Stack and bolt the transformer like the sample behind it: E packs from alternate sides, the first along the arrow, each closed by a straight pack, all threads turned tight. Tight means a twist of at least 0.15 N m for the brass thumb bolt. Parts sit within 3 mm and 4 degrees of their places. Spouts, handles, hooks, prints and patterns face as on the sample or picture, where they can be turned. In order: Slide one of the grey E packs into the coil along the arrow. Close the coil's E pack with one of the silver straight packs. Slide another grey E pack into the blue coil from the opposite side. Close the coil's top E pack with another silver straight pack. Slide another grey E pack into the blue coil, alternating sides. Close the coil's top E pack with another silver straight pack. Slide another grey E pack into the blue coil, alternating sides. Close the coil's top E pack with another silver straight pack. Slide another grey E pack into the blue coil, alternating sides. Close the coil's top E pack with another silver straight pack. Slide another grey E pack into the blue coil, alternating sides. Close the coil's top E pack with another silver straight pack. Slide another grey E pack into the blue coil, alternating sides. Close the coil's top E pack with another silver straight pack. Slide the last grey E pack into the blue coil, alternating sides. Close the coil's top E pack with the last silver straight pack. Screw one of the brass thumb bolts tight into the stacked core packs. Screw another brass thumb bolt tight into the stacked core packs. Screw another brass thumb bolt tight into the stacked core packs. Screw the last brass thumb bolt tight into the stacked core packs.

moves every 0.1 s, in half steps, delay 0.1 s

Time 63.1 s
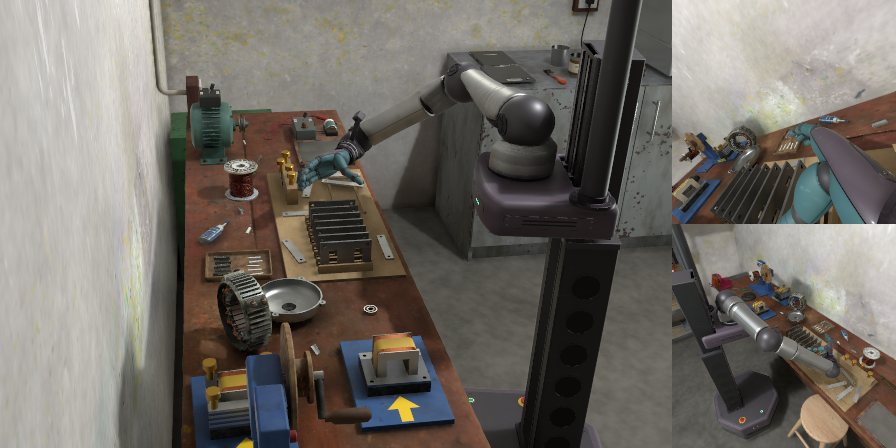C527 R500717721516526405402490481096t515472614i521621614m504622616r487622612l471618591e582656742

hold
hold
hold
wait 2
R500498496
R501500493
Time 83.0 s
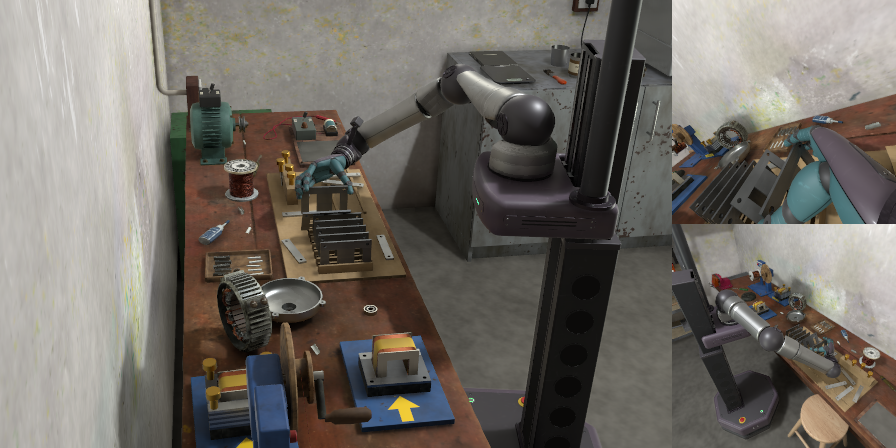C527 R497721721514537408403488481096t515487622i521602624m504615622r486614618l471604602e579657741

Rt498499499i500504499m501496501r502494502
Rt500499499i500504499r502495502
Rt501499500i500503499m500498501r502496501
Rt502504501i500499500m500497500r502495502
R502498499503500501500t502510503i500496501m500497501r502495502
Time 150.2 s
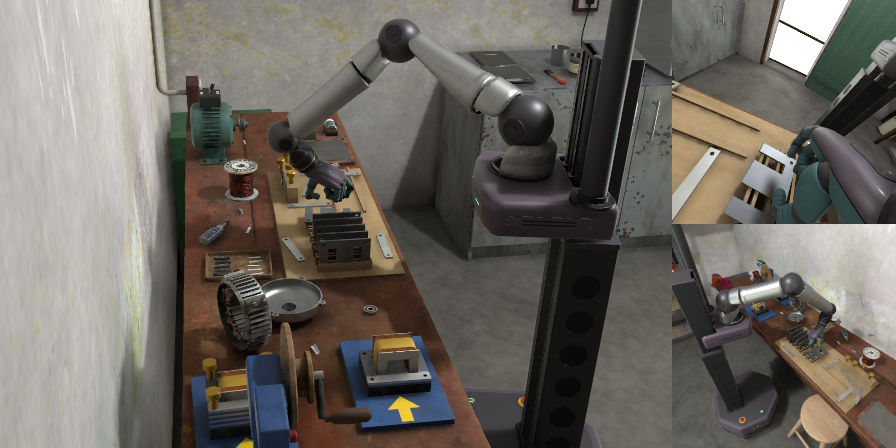C527 R498729720498597524600500506028t516517607i516577607m506544574r490540566l479539560e538622709

R497552499
R499546498
R502538499
R502526499
R502516499
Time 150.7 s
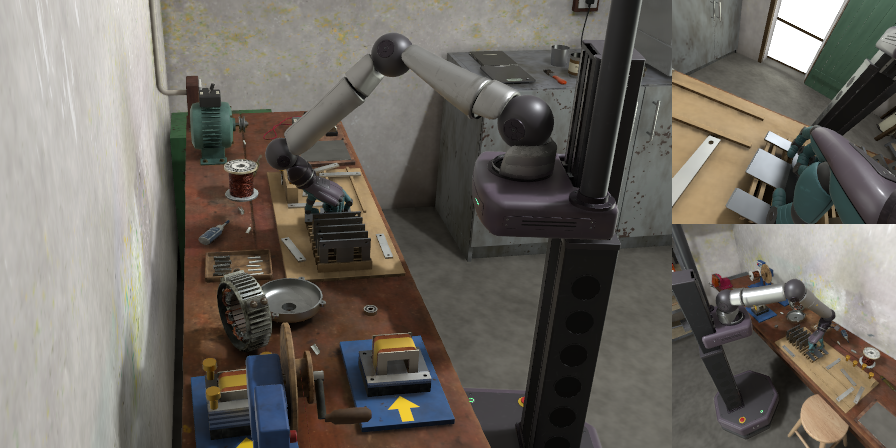C527 R498739720499597524600500504028t516517607i516577607m506544574r490540566l479539560e534630708

R500510500
R501508502
hold
hold
hold
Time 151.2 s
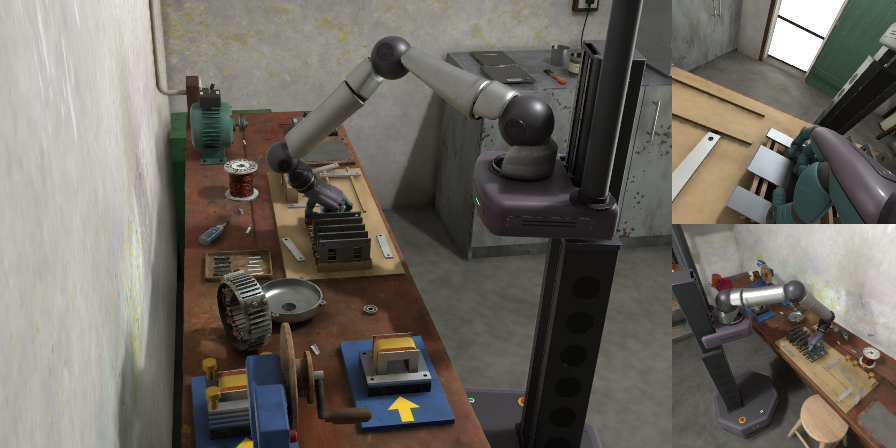C527 R498741720498597524600501504028t516518606i516577607m506544574r490540566l479539560e534631708

R503506501t501504500i501495500
hold
Rt500504500i500495500
Rt500503500i499500500
Rt499503500i500501500
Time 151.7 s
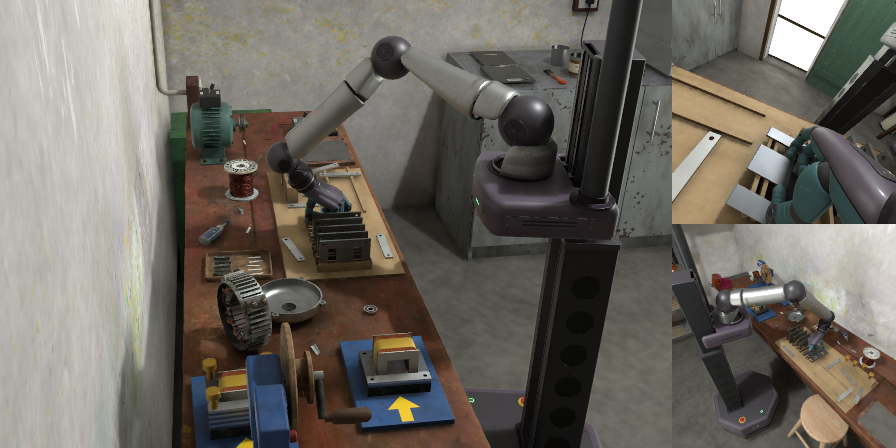C527 R498742720498597524600501504023t518520606i517573608m506544574r490540566l479539560e534631708

hold
Rt499501500i501496499
Rt499501500i501495499m500500498r500500498l500500499
Rt499502500i501494499l500500498
Rt499503500m500500497r500501498
Rr500501498
R502500499t499504500i500495499l500500499
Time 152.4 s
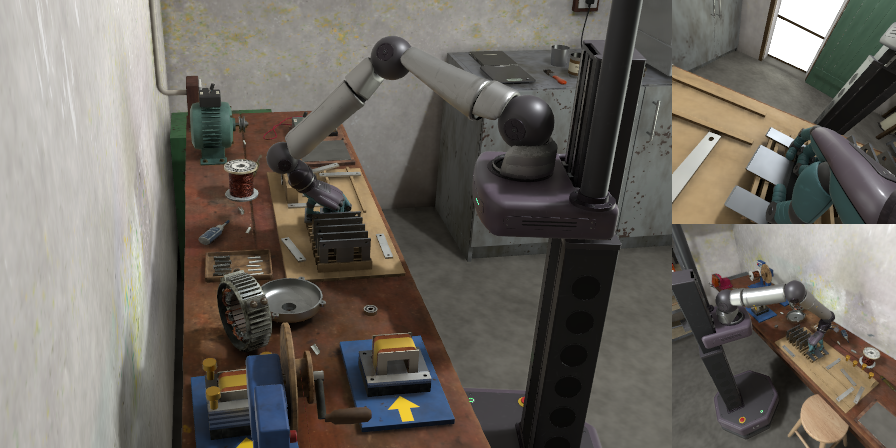C527 R498742720498597525600501504021t518521606i517572607m506544571r490541564l479539558e534632709

R502498499t499505499i500494498m500500499
R502492499t500506499i501493498m500500499r500500499l500500499
R502488499
R502488499t500507498i501492497m500500498r500500498l501500498
Rt500509497i501491497
hold
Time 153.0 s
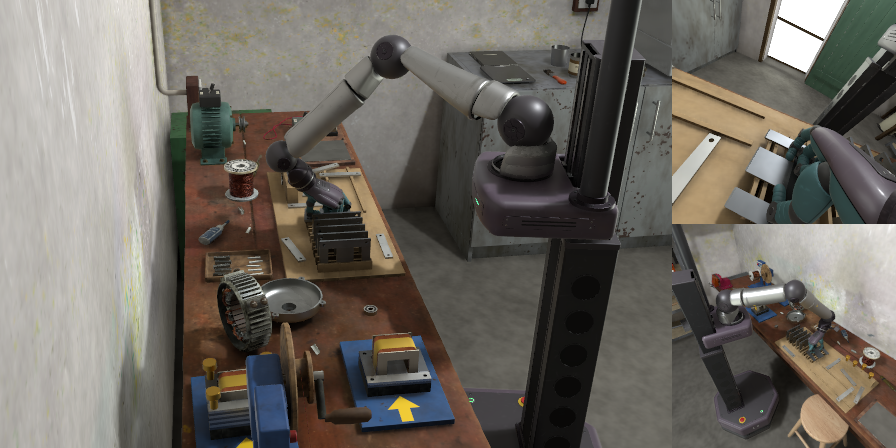C527 R498740720499597524600500504021t517521607i517571608m506544569r490541562l479540556e534631708

Rt501510497i502490497m500500499l500501499
Rt501511496i502489496r500501499
R502496499
R502488499t501513495i502488495m500500499
R502476499
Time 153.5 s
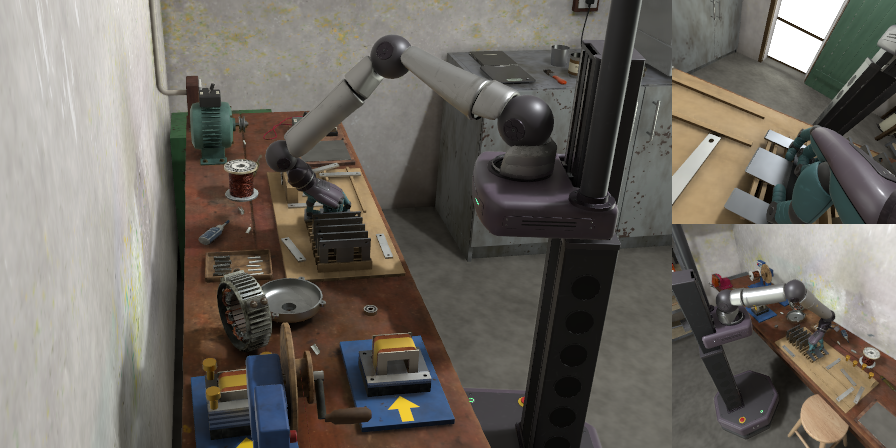C527 R498740720499597524600500504021t517521607i517571608m506544568r490541560l478541554e534631708

R502454499t501514495i502487495m500500499r500500499l500500499e513472505
R504432498e520456504
R502410499t501515495i502485494m500500499e525442502
R503398497t501516494i502484493r500501499
R504392489
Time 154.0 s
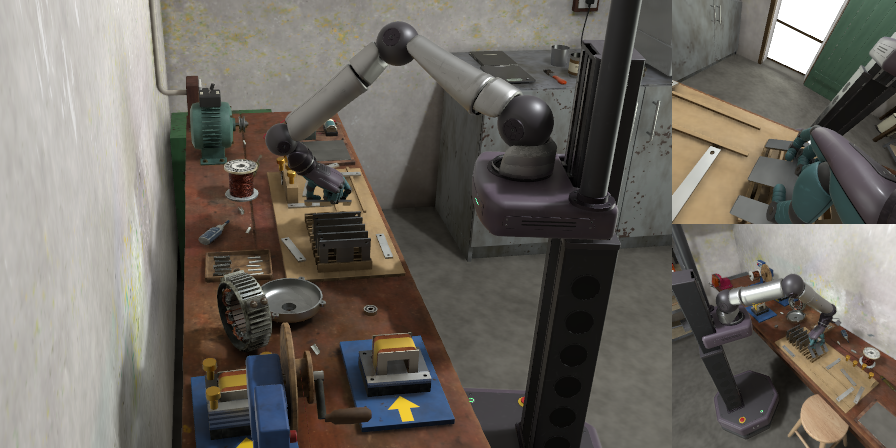C527 R498727720499597524600500504021t517521607i517571609m506544566r490541559l478541554e537623709

R506400475t501518493i503483492m500501499r500501499l500501499
R513428446
R518462419
R521486398500498500500t502520492i504482491m500500499r500500499l501500499
R521496393e489486472
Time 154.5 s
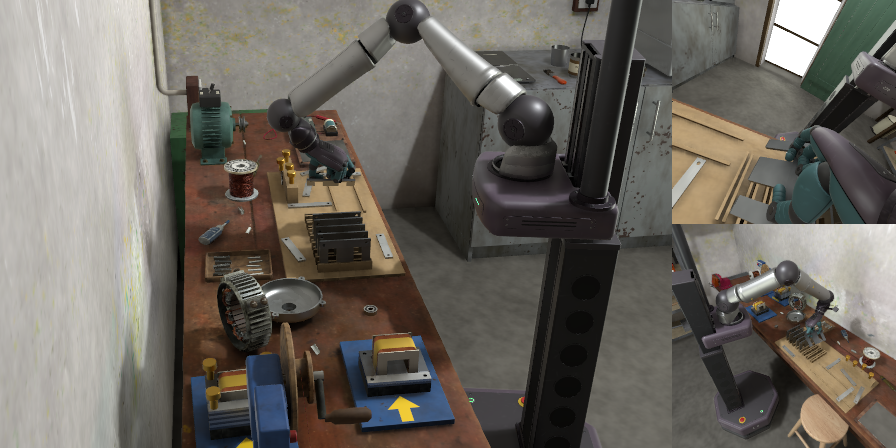C527 R500711710499597524600500504021t517522607i517571609m506545565r490543558l478541553e542610705

R523498392t501521492i503481490m500500498r499500499e487490473
R523498392500498500500t501521491i502480489e485492472
R523496392
R523496392500498500500t502522491i504479489r500501499l500500499
R524496394
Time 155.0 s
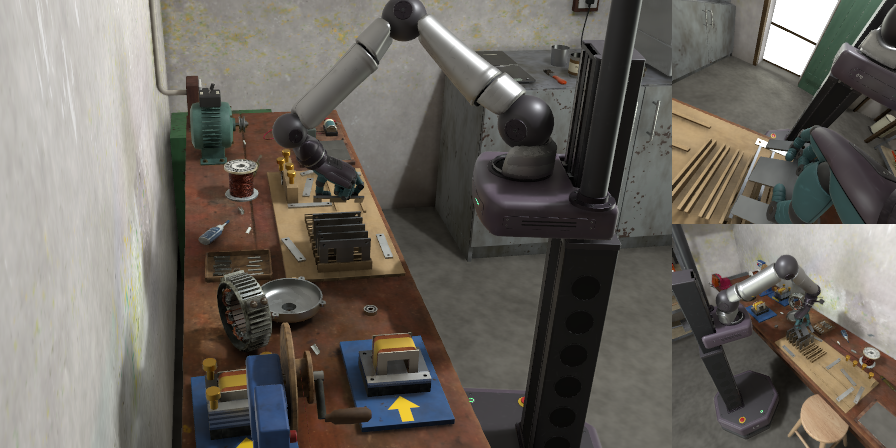C527 R505711686498597525600500506021t517522607i517571609m506545563r490542557l479541552e539606699

R522498395500498500500
R522498395
R522498395498498501500
R524496394498498501500
R524496394
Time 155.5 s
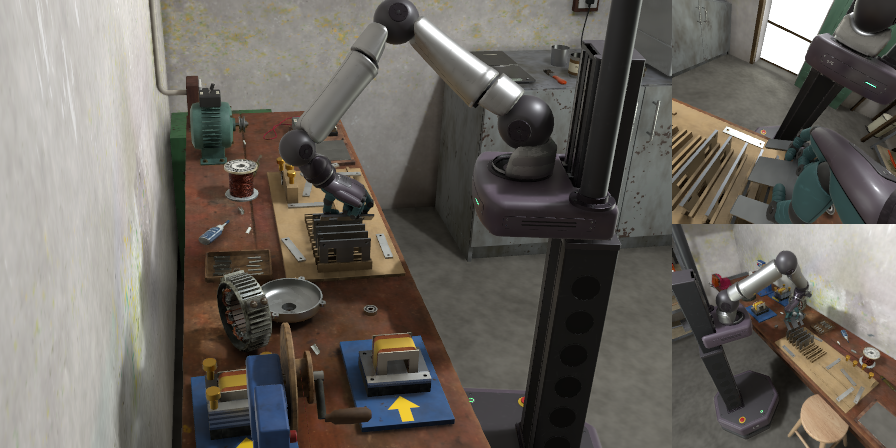C527 R510712662498597525600500507021t518522608i517571609m506545563r490543556l478541551e534606689

R523496392500498500500
R524498394e472518449
R521496393500496500500
R522496395
R522496395
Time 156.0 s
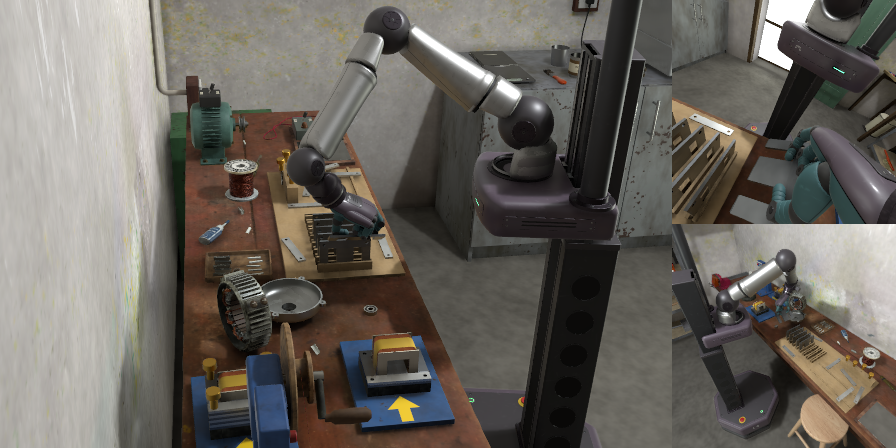C527 R515711638497597525600500509021t518522608i517571609m506545563r490543556l478541551e529608677

R524498394498498501500
R525498396
R524496394497496499500
R522496395
R522496395
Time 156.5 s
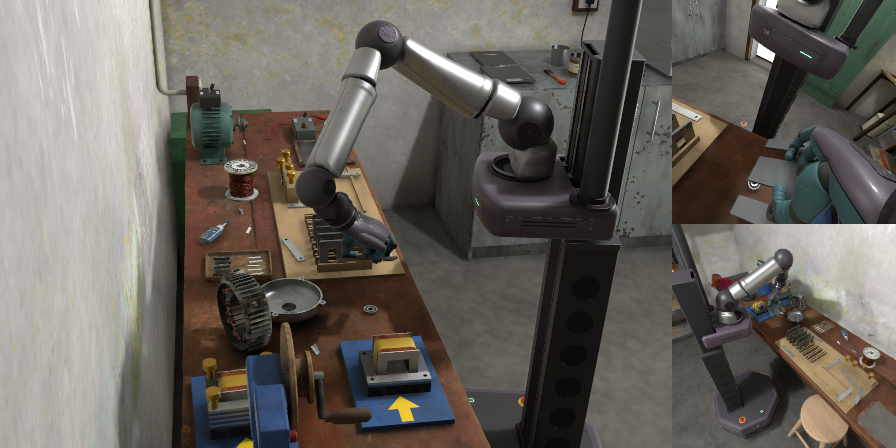C527 R520711614497597524599500511021t518522608i517571609m506545563r490543556l478541551e524612662

R523498397500498500500
R523496397
R525496396498498501500
R522496395498498501500
R524496394498498501500
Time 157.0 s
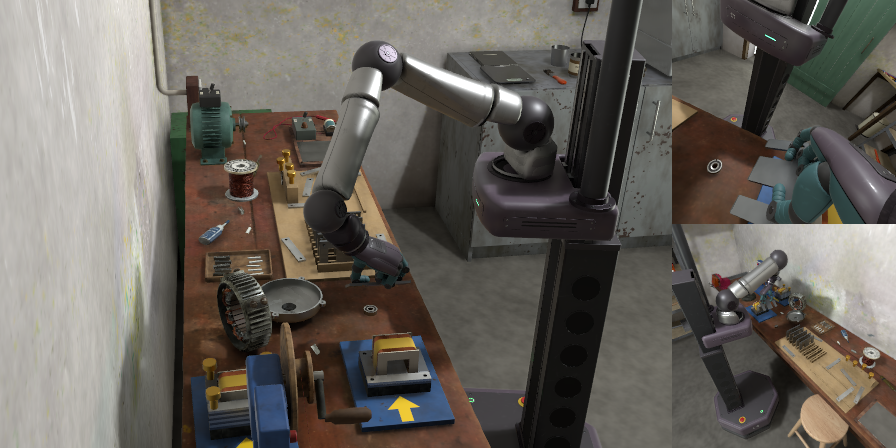C527 R525711590497597524599500513021t518522608i517571609m506545563r490543556l478541551e522617645

R522496395
R523496397500496500500
R523496397
R525496396
R525496396499498503500
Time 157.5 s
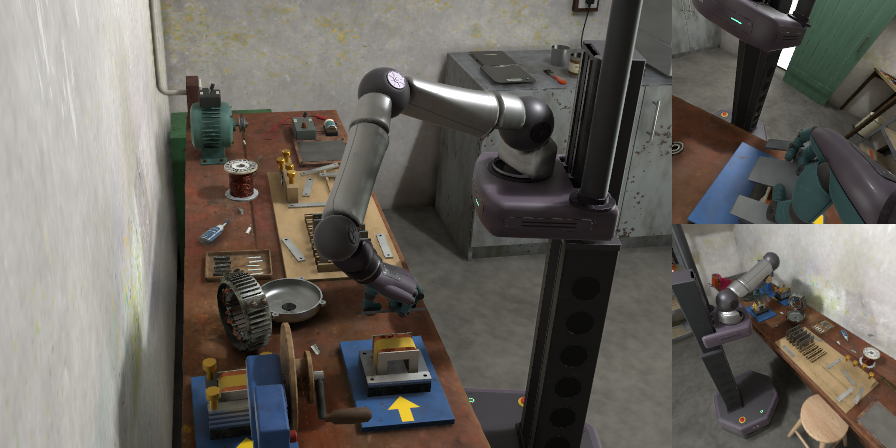C527 R529711566497597524599500515021t518522608i517571609m506545563r490543556l478541551e525625625

R525496396
R524500399
R520518409
R517540426498498501500
R511562457
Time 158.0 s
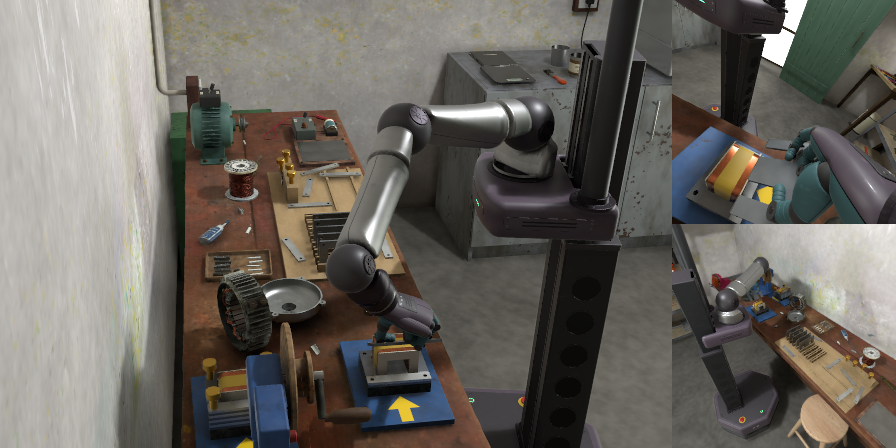C527 R534713544496597524599500515021t518522608i517571609m506545563r490543556l478541551e534635605

R505572482
R502562499
R501542502
R501518502
R503506503
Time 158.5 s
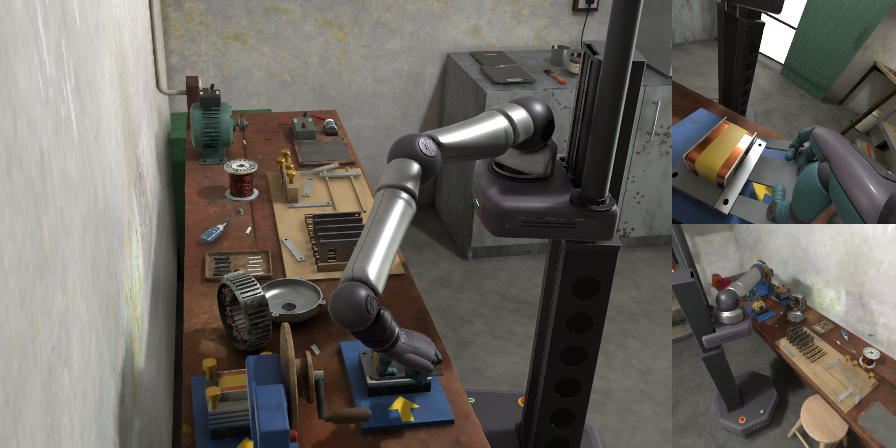C527 R535727540496597524599501516021t518522608i517571609m506545563r490543556l478541551e539647597

hold
hold
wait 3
R502494504
R503494505
hold
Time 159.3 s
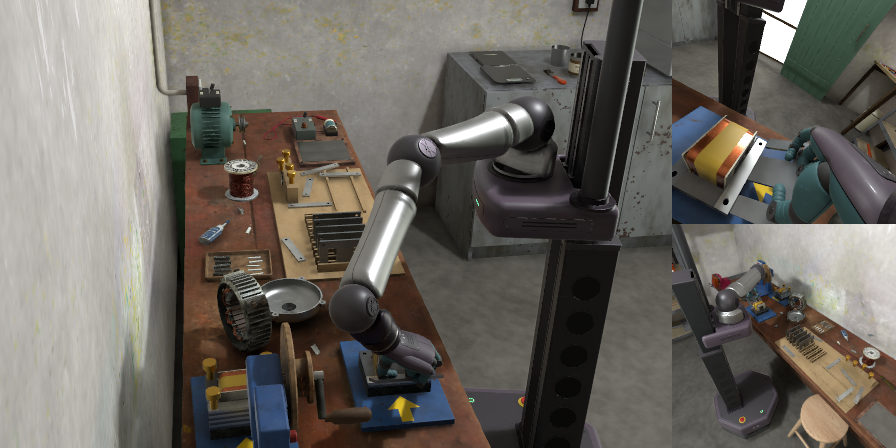C527 R535727540495597524599501516021t518522608i517571609m506545563r490543556l478541551e538647597

hold
hold
R501496513
R499498522e483498516
R498502521
R501508511
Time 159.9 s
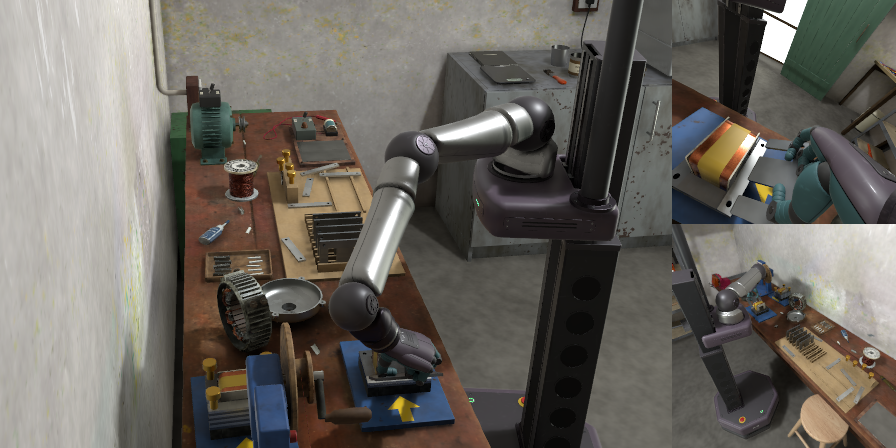C527 R535727542495597524599501516021t518522608i517571609m506545563r490543556l478541551e537646599

R504516498
R504524494
R503530492
R502530495500500500500
R503528501
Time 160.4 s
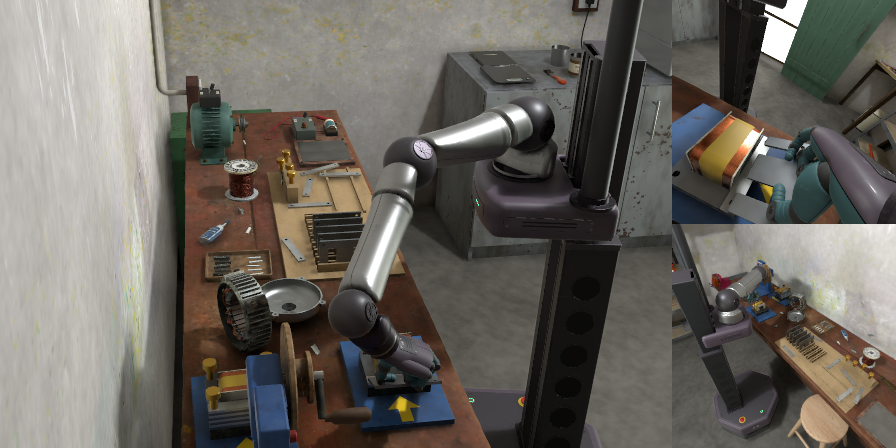C527 R535732542495597524599501516021t518522608i517571609m506545563r490543556l478541551e537650599

R502520510
R499512522
R497504532
R497498537
R497496537
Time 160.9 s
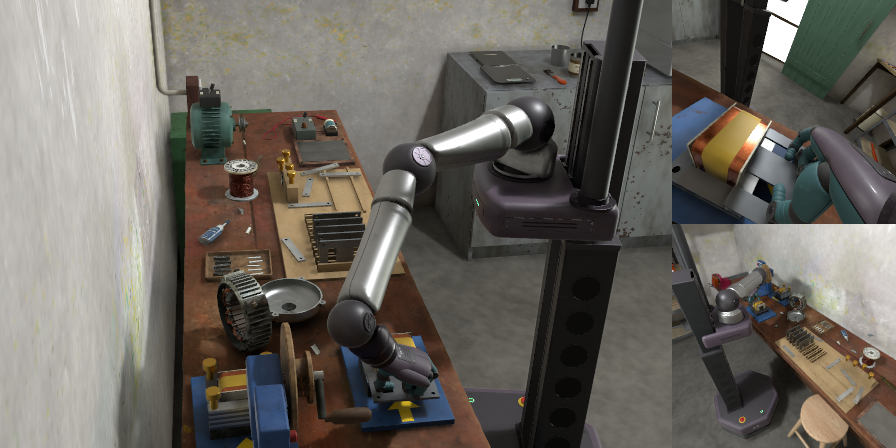C527 R534737544496597524599501516021t517522608i517571609m506545563r490543556l478541551e536652600

R499496531
R499498522
R500498515
hold
hold
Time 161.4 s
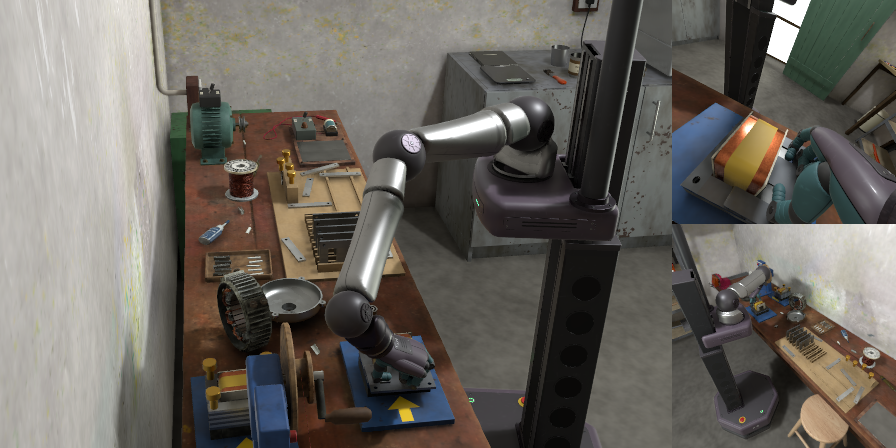C527 R534737550496597524599500516021t518522608i517571609m506545563r490543556l478541551e532648605

R503498501
hold
R503500501t502517494i502484493
Rt501506498i501494498
R503498501t500499500i500501500
R503496501t500497500i500503500
R501494502t498495500i499505500
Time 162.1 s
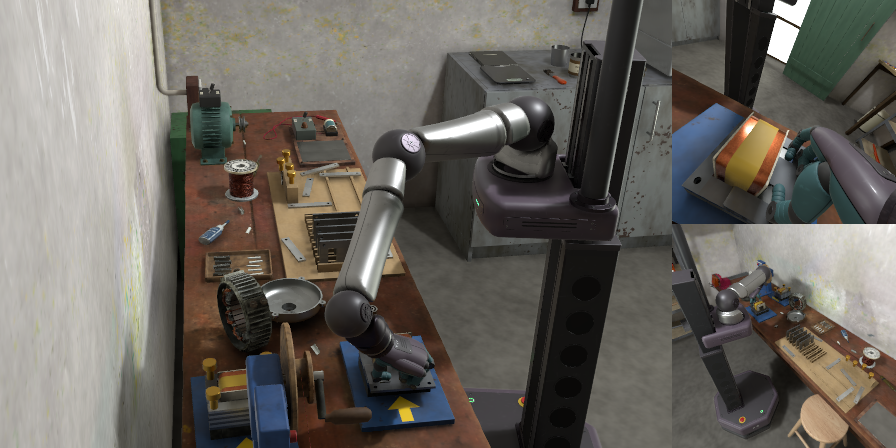C527 R534737550496597524599500516022t518521607i518571609m506545563r490543556l478541551e532648605

R502492504t499497500i499505500m500499503r500499502l500499501
R502492504t499499499i499502499m500499506r500497504l501497503
R503486501497500499500m500500506r500499503l501498505
R502482495493500499500m500500506r500497504
R504486476485500496500m500500505r500498504l500500502
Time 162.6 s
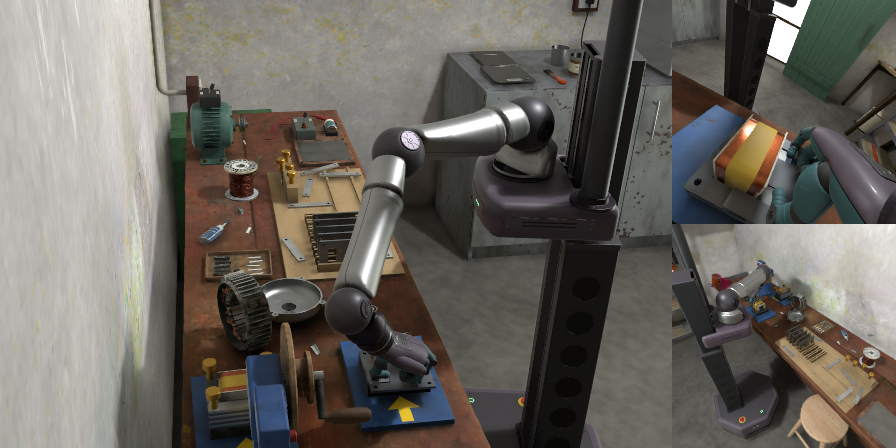C527 R534735550496597523599500516027t516518607i516576608m506544569r490541560l479539555e532647606

R509496456476500496500l500500502
R510510445471502494500m500500502r500500502
R510520449469502494500r500500502l501500502
R506524469476500496500r500501502
R502520490486500498500l500500502
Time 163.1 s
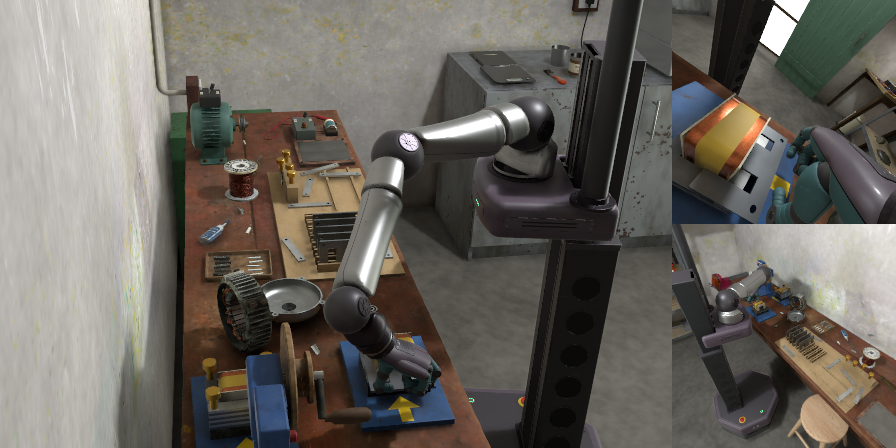C527 R535737539500600505599499516027t516518607i516576608m506544574r490539565l479539558e531648606

R501512511493500499500r500501501
R499506527
R497500537
R495498542
R496498539
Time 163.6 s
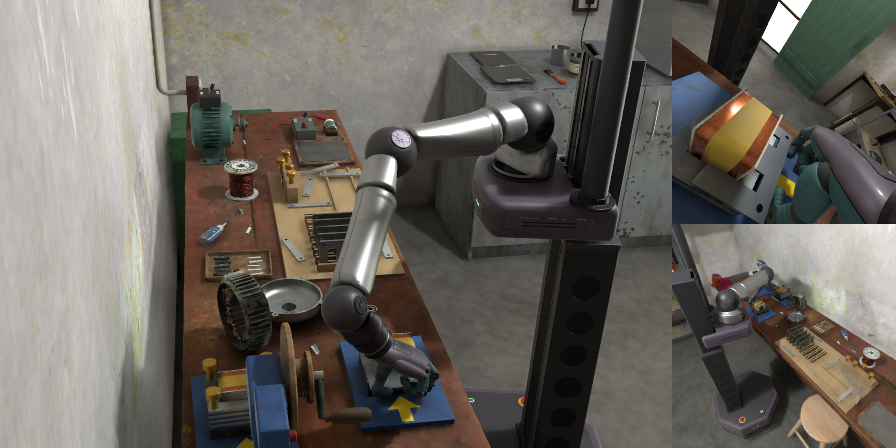C527 R535739543501600500599499516027t516518607i516576608m506544574r490540566l478539559e529649610

R496498535t500501500
R499498522
hold
R504494498
R504486489
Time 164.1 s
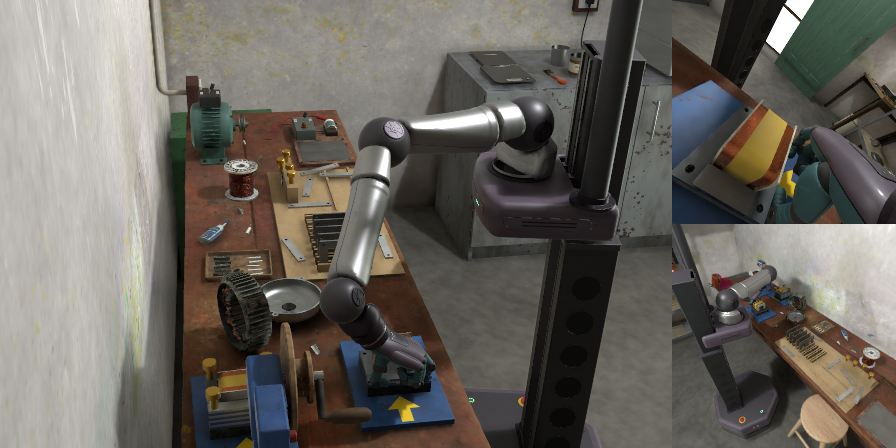C527 R534739548501600500599499516026t516519607i516576608m506544574r490540566l478539559e526646615

R504466485
R505442487e502478499
R503416492
R504402498
R503408501
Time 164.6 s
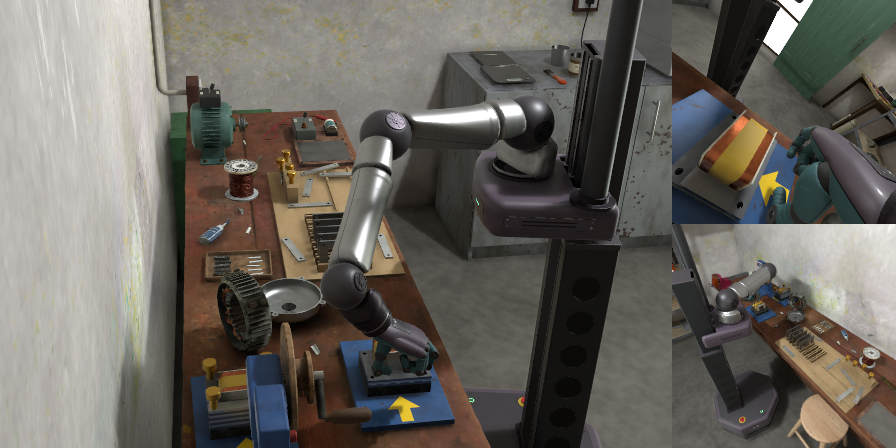C527 R534728545501600500599499516026t516519607i516576608m506544574r490540566l478539559e526642615

R501428502
R501458502
hold
hold
hold
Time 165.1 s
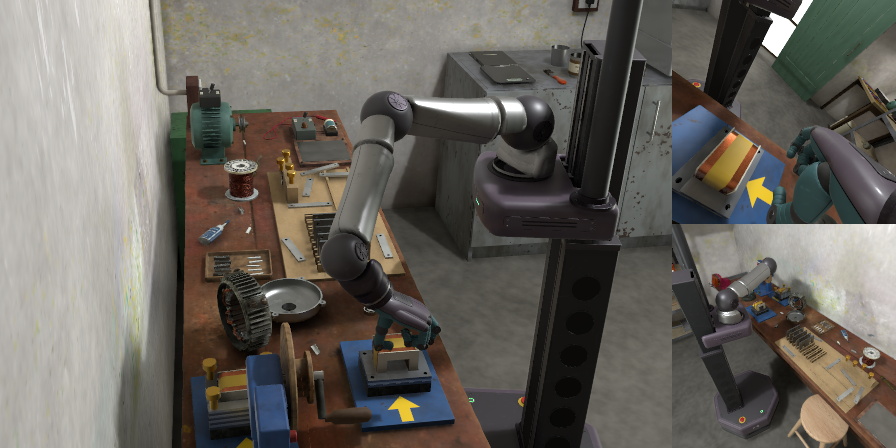C527 R534716545501600500599499516026t516519607i516576608m506544574r490540566l478539559e526634617

R501498517500504500500t501504500i501495500
R500500538497510499500
R494498573495522498500i501495500
R490500603494534496500t500502500i500496500
R486498632493546494500
R486500647492554493500t500503500
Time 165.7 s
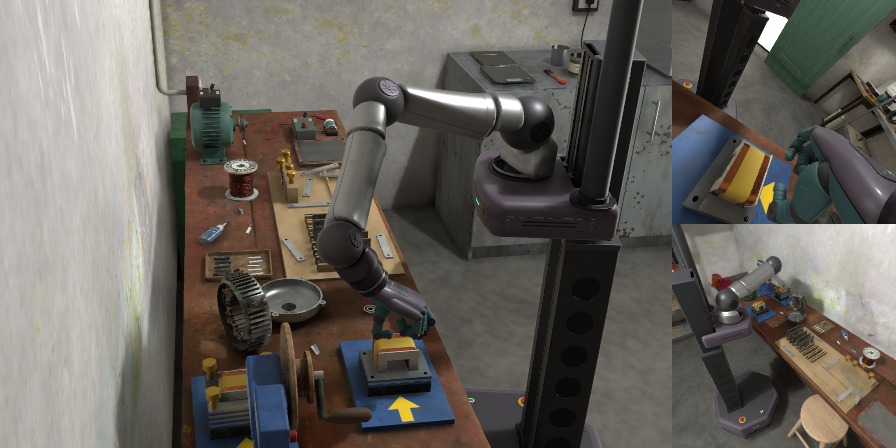C527 R533716555502600498600498504019t517523607i517569608m506544574r490540566l478539559e522629630

R486500656490562492500t500500499i500498499
R488500655489566490500t500506498i501492497m500500498r500500498l501501498
R487498653490568487500t500501499i500497499m500499500r500500499l501500500
R488496651490570487500t501507498i501494498m500500498r500500498l500500498
R486492647492572486500t500499501i499504501m500500501r500500501l500500501
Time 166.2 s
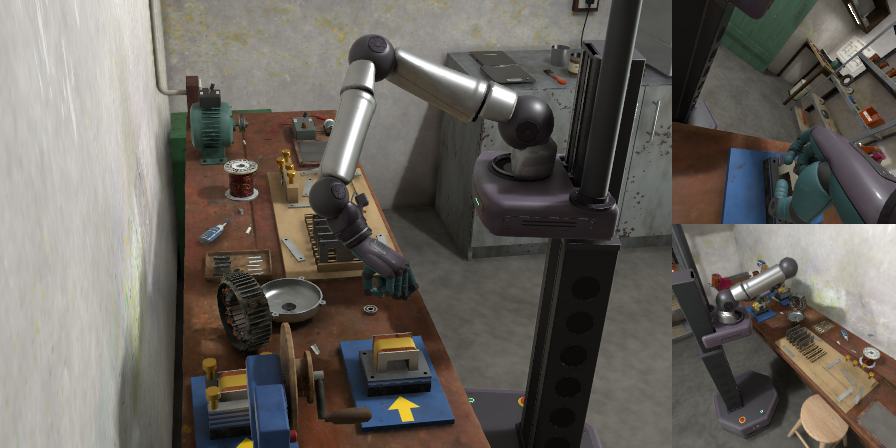C527 R529717588505599488591490459011t517528605i518563606m506543573r490540565l479539558e522620673

R489490644494572487500i499505502
R489490639494574487500i499505502
R489494635497576488500
R489496630498578490500
R490496626500578491500
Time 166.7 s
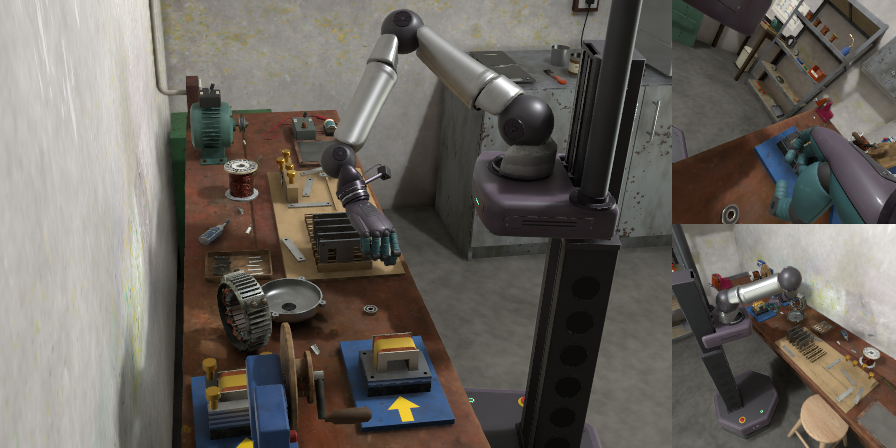C527 R526715620506598480553480417014t517527606i517567608m506543574r490540566l479539559e542616710

R491498623501580493500
R490500621502582495500
R492502621505582496500
R493504618505584497500
R493504615506584499500
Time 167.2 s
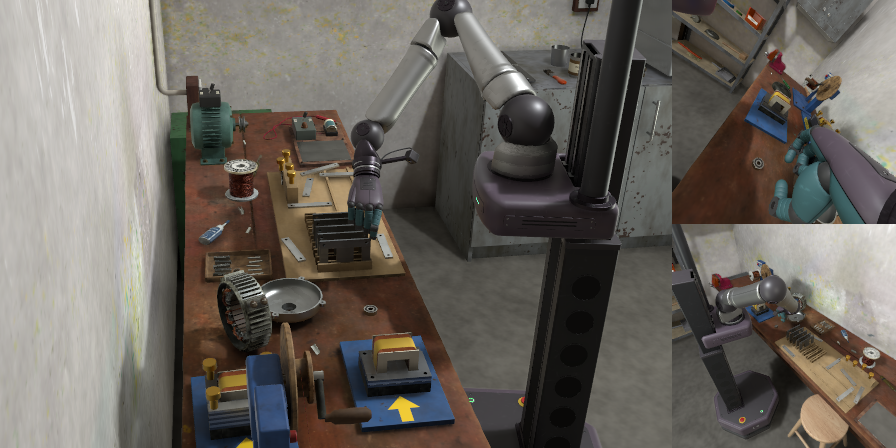C527 R522715647498598479493479403014t517527606i517567608m506543574r490540566l479539559e571611729

R493502613504586500500
R493502613505586502500
R492500612505586502500
R492500612504584505500
R490498612504582505500
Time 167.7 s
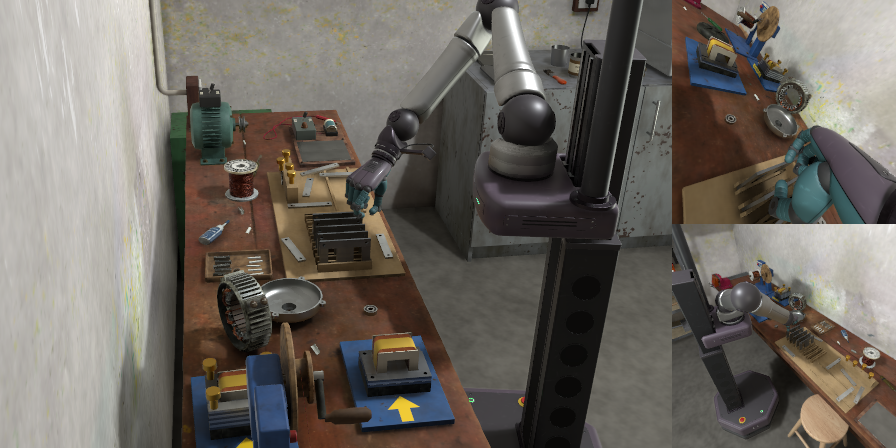C527 R520715674487598488434482427014t517527606i517567608m506543574r490540566l479539559e598609734

R491498614502580504500
R489496615502580504500
R489498615499578503500
R487498616496576502500e539524504
R487500620496574500500
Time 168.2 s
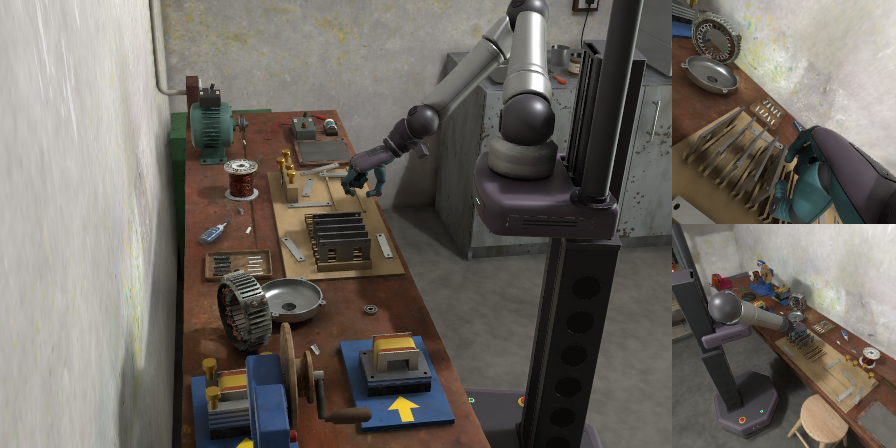C527 R517715700480598500404481480014t517527606i517567608m506543574r490540566l479539559e615612735

R488500622496572500500
R486502623495570498500
R485504626494568496500e472494502
R484504628493566494500e459488501
R484506633492566493500e447484500
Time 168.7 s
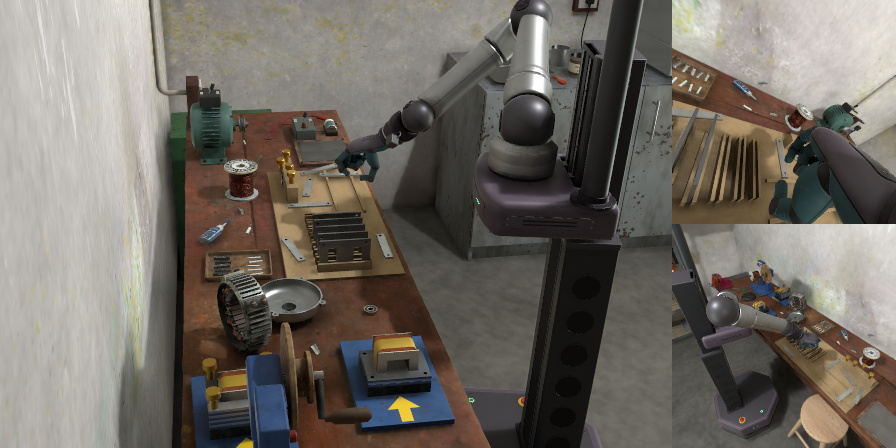C527 R514716728483598505408482535014t517527606i517567608m506543574r490540566l479539559e615614736

R484506637492566493500e436482499
R482506643492566493500e424486497
R481504645494564492500e422492498
R483500649494564492500e421504501
R483498649496562491500e426522506
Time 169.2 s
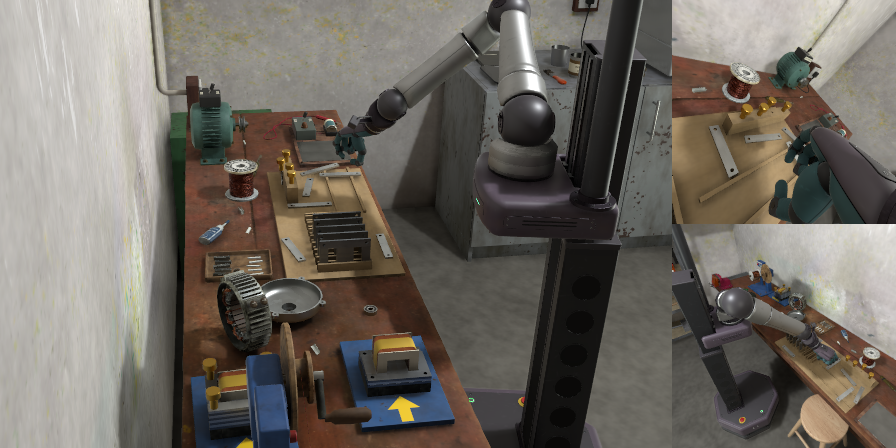C527 R510718760492600505437491577014t517527606i517567608m506543574r490540566l479539559e601611735

R484504646497560493500e429542513
R486530632497556495500e430568519
R490558612500552496500e428586520
R494586573501542497500
R497596537502530499500
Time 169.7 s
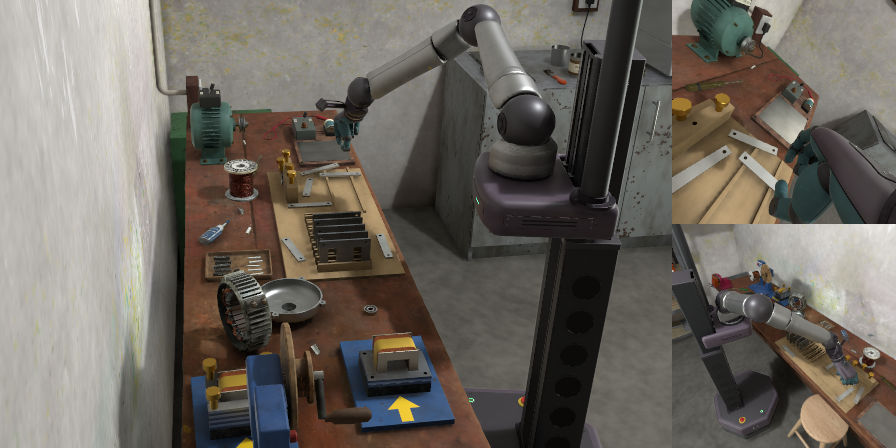C527 R506722791499600503477497597014t517527606i517567608m506543574r490540566l479539559e585622738

R500580509
R502556499
R501528497
hold
hold
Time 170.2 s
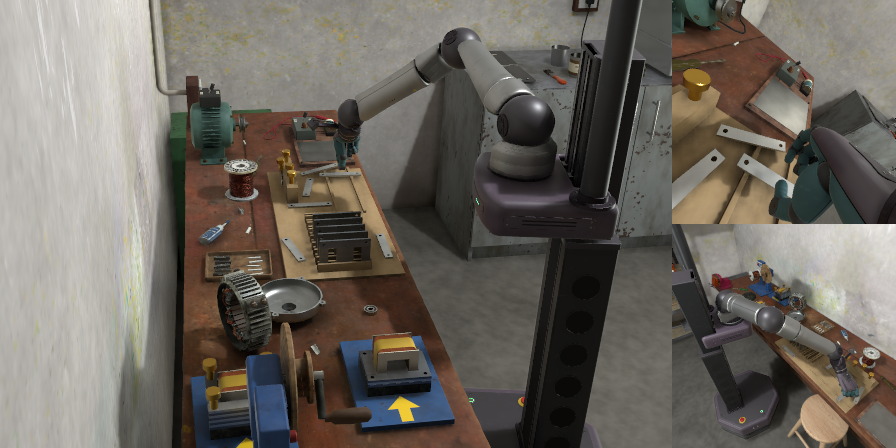C527 R506738796500600504490496599014t517527606i517567608m506543574r490540566l479539559e578634740

hold
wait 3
R502498495
hold
hold
hold
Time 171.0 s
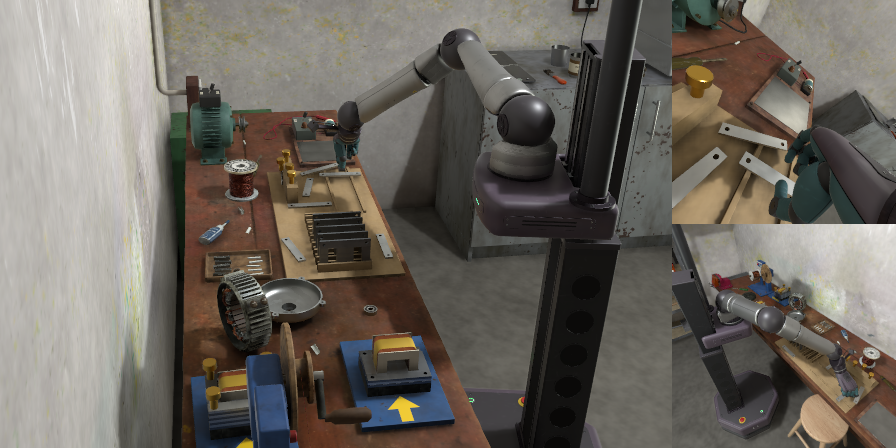C527 R505739795500600504490496599014t517527606i517567608m506543574r490540566l479539559e577634740

R501516497
R498532496501498497500
R498540496
R499534498
R504522498
R504510498
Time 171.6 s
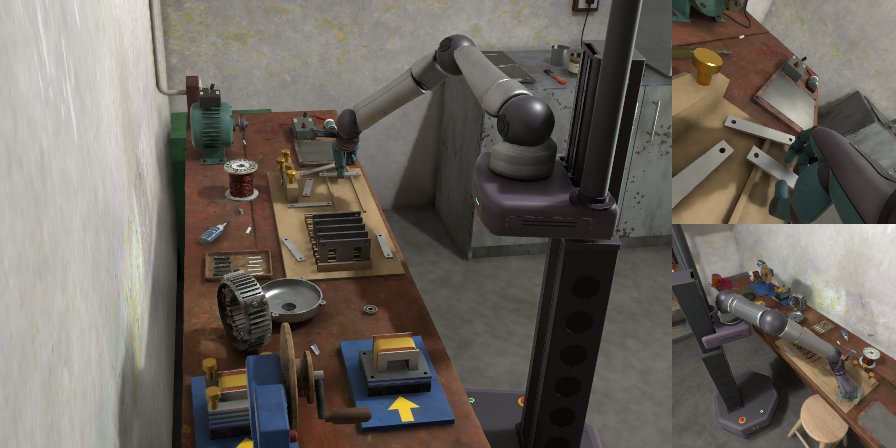C527 R505745795501600504489496599014t517527606i517567608m506543574r490540566l479539559e575639740

hold
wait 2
Rt501505500i501495500
hold
Ri501495500
Ri500495500
